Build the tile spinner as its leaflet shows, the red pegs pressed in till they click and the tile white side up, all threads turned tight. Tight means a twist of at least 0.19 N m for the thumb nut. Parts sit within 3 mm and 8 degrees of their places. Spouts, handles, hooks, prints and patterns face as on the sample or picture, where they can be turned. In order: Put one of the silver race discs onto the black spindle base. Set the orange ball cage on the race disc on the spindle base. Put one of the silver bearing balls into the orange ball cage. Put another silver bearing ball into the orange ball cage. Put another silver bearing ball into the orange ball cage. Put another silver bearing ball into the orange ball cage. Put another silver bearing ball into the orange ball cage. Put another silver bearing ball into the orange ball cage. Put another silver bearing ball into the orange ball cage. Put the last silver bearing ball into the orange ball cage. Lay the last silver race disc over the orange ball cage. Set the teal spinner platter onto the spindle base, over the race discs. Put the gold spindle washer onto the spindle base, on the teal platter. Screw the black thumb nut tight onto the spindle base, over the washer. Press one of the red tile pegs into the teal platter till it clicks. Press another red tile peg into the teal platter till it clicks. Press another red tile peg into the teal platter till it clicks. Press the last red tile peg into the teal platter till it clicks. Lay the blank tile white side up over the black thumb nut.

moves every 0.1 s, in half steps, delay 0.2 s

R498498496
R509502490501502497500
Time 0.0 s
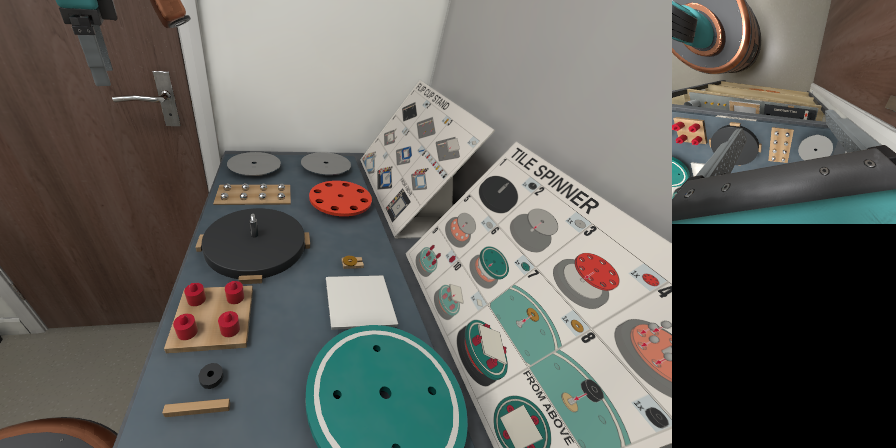C536 R400536401500600500453500588110

R523508479502506495500
R552518460505514487500
R582530438506522480500
R610540417510528472500
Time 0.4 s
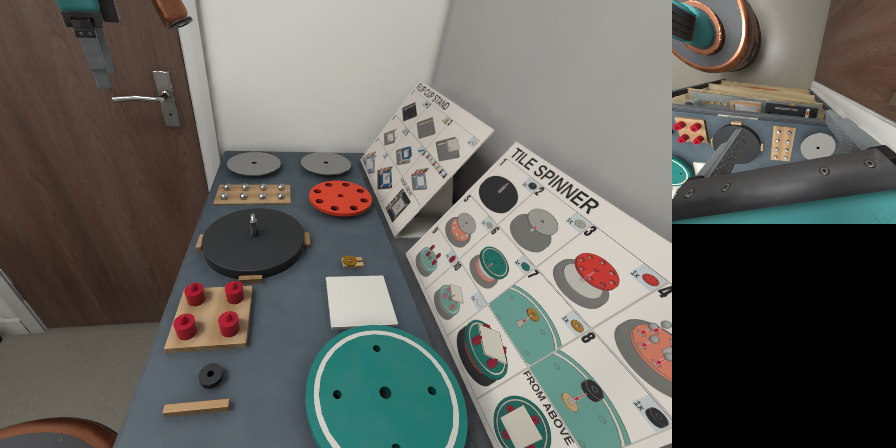C536 R404538399503600501456500590110

R629548405510532467500
R633548400511532465500
R629548405510532467500
R605538419508526473500
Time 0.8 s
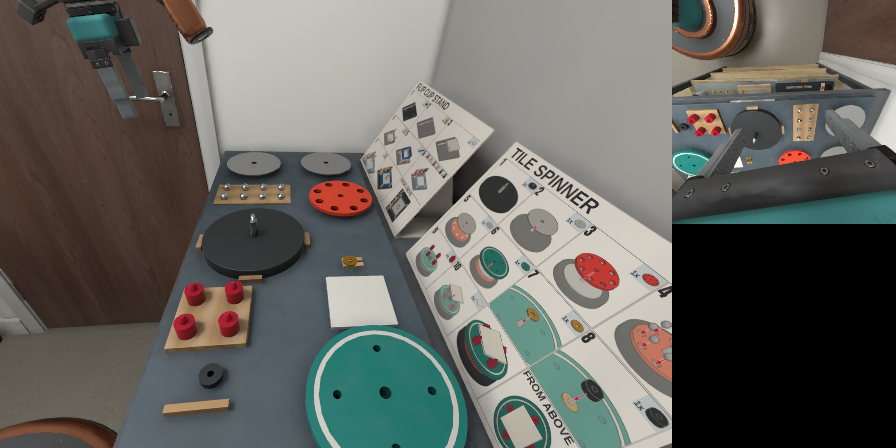C536 R425546383521598504473501596110

R577528440506520478500
R546514465503512486500
hold
R506500493501502497500
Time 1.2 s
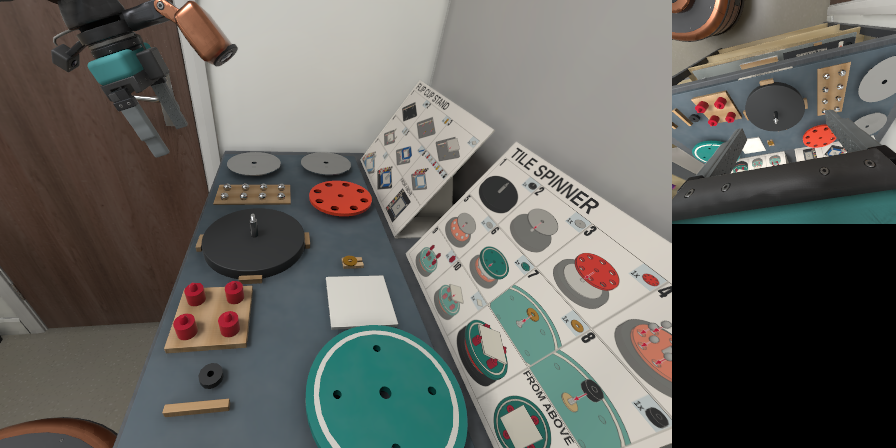C536 R440552372534594505487500599110

hold
hold
hold
hold
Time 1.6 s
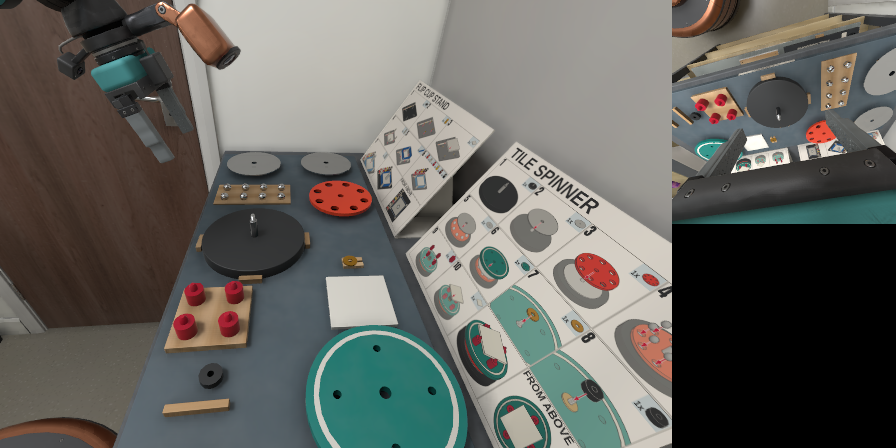C536 R441553371535593505487500599110

hold
R498496496
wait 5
R498496496 B500501500
R500496496
R501498493 B500502500
R503498492 B500503500
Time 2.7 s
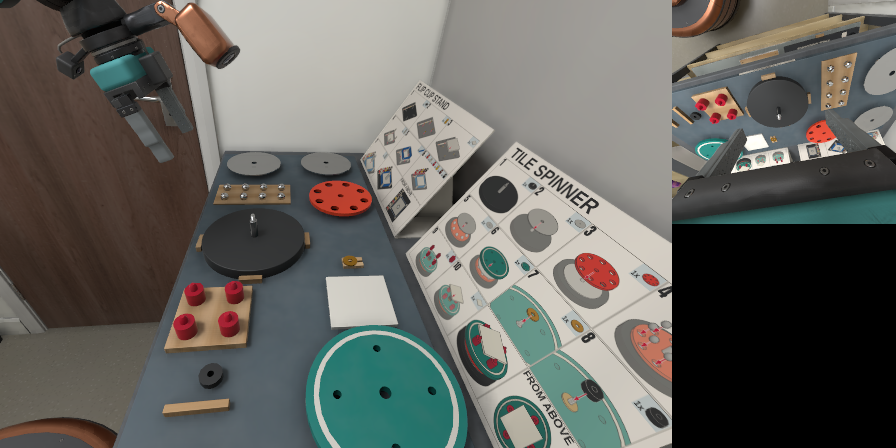C536 R441552371535593505487500599110

R503498492 B500504500
R503498492 B500505500
R504498489 B500505500
R505498487 B499505500
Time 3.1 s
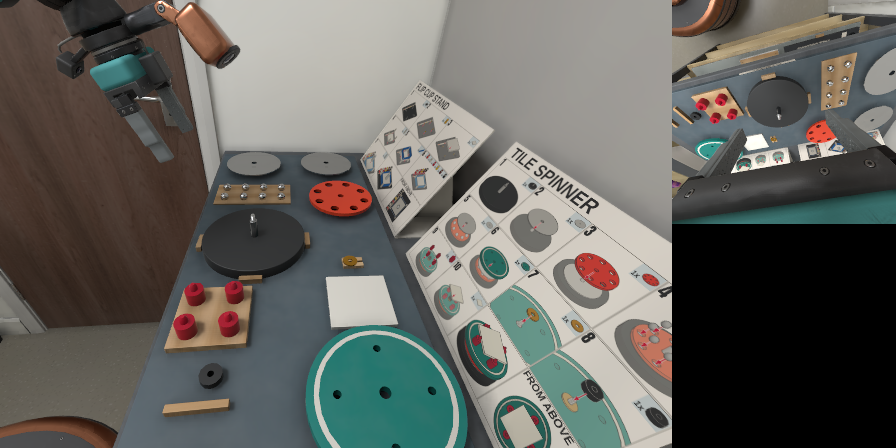C536 R441552371535593505487500599110

R505498487 B499506500
R506498484 B499507500
R507498486 B500507500
R508498483 B500507500
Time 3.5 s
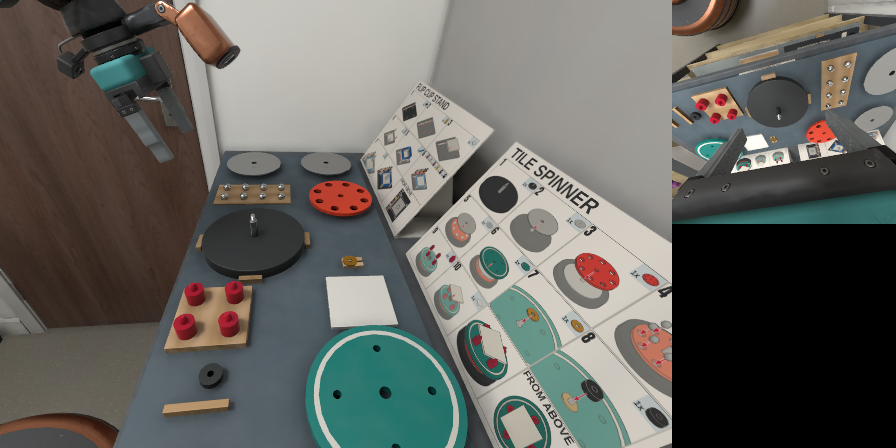C536 R441552371535593505487500599110

R509496481 B500508500
R509496481 B500509500
R509498481 B499510500
R510498478 B499510500
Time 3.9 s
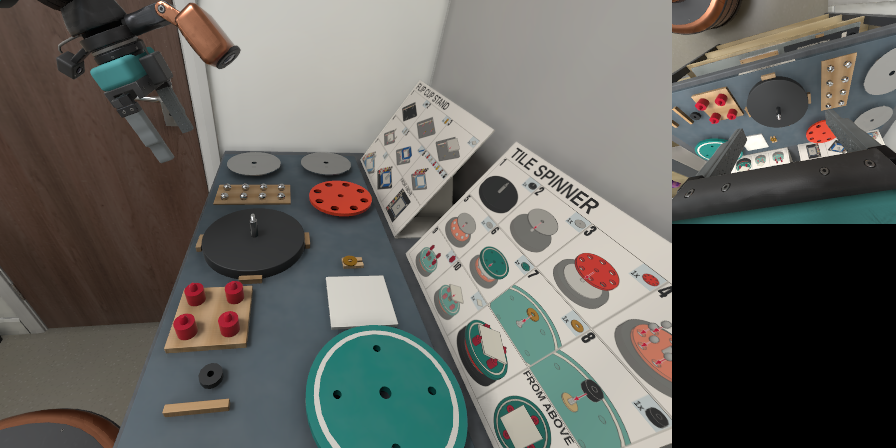C536 R441552371535593505487500599110

R509498476 B499511500
R511496476 B500511500
R512498477 B500512500
R513498475 B500512500
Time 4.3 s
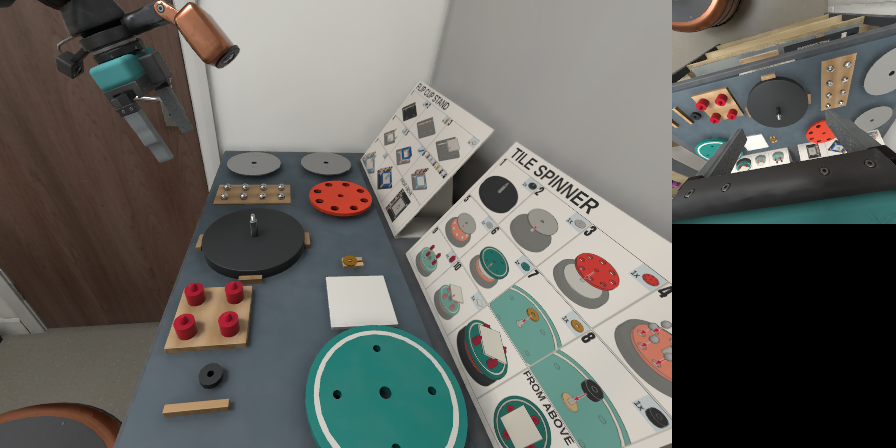C536 R441552371535593505487500599110

R515498474 B499513500
R514498472 B499513500
R514498472 B499514500
R516498471 B499514500
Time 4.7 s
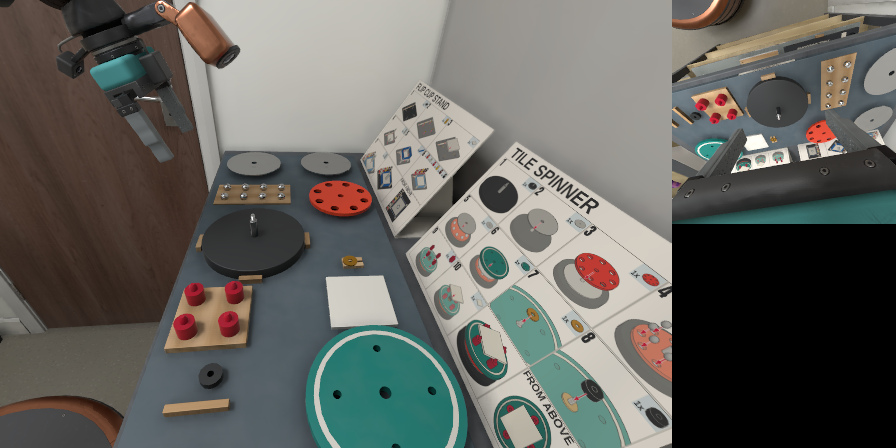C536 R441552371535594505487500599110

R516498471 B499515500
R515498469 B499515500
R517498469 B500515500
R517498469 B500515500
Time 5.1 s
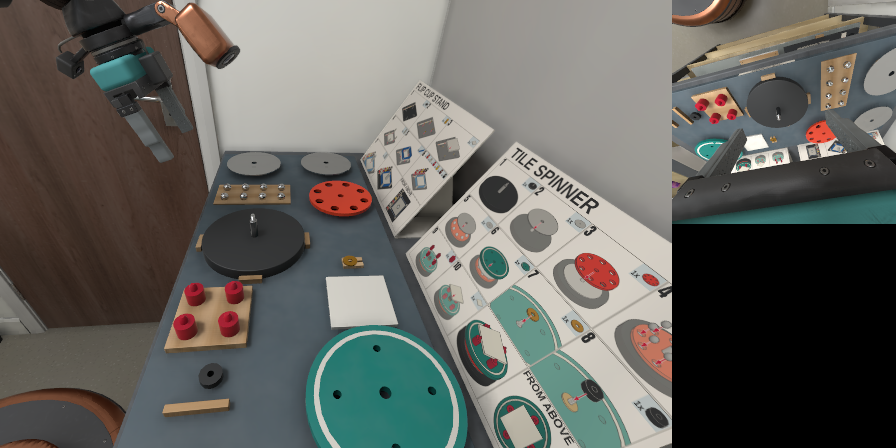C536 R441552371535594505487500599110

R519498468 B499516500
R516498467 B499517500
R515496465 B499517500
R518498466 B499517500
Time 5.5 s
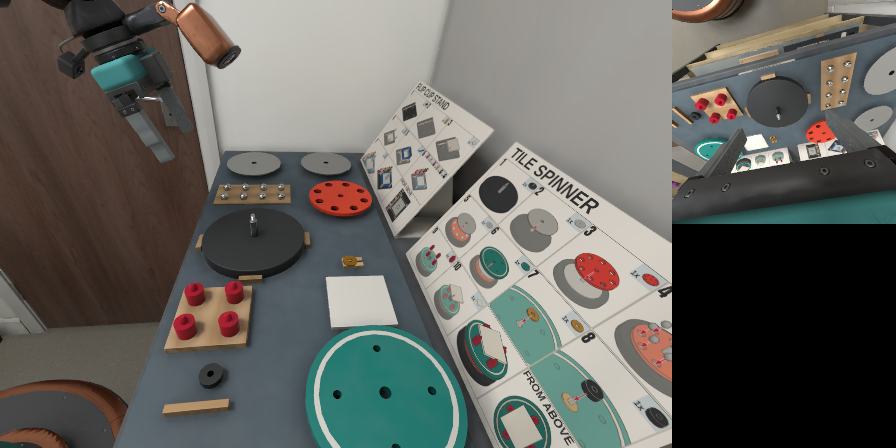C536 R441552371535594505487500599110

R520498465 B499517499
R520498465 B499518499
R519496463 B500518500
R519496463 B499518500
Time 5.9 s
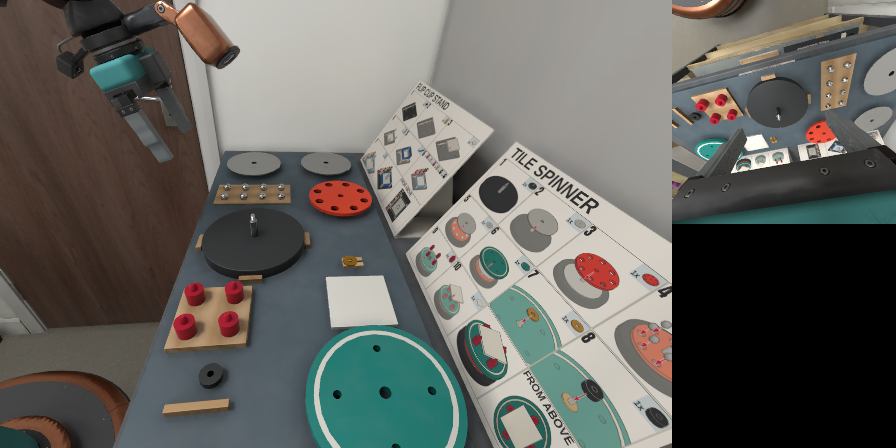C536 R441552371535594505488500599110

R521498463 B499518500
R521498463 B499519500
R521498463 B499519500
R521498463 B499519500
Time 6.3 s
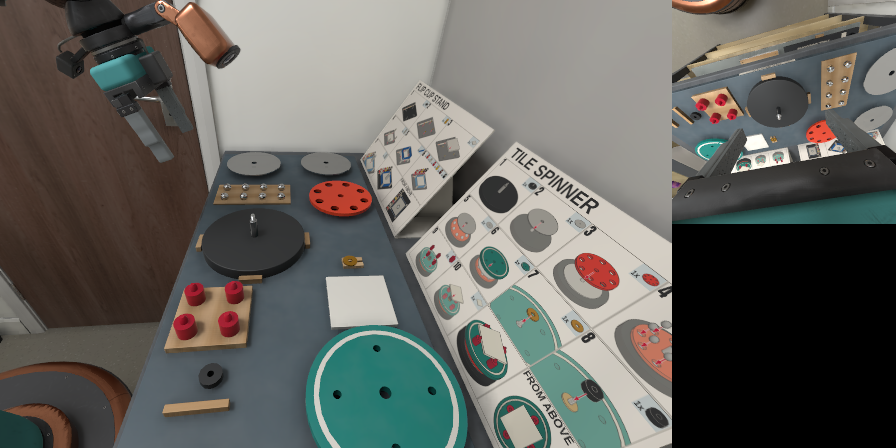C536 R441552371535593505488499599110

R519498463 B499519500
R521498463 B499519500
R521498463 B499519500
R520498461 B499519500
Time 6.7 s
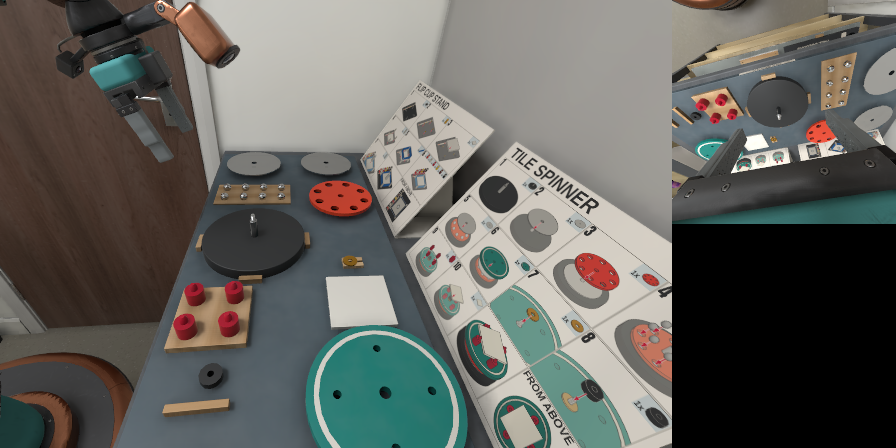C536 R441552371535593505487500599110

R520498461 B499519500
R521498463 B499519500
R521498463 B499519500
R521498463 B500519500
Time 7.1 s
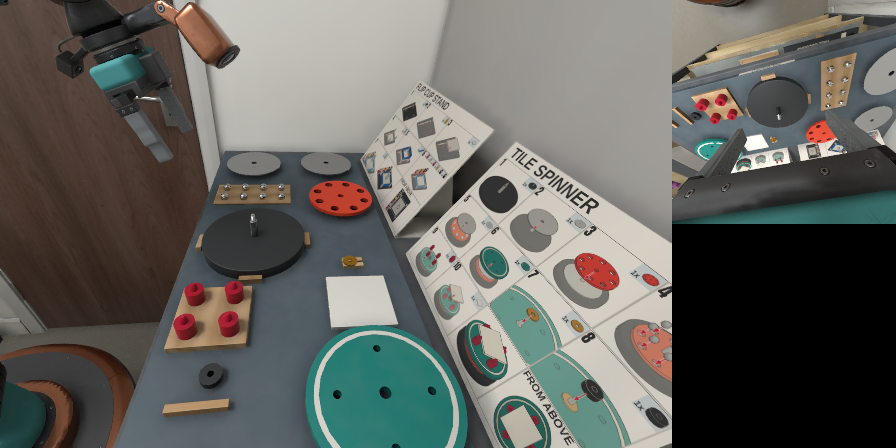C536 R441552371535594505488500599110

R520498461 B500519500
R522498460 B499519500
R520498461 B499519500
R519498463 B499519500
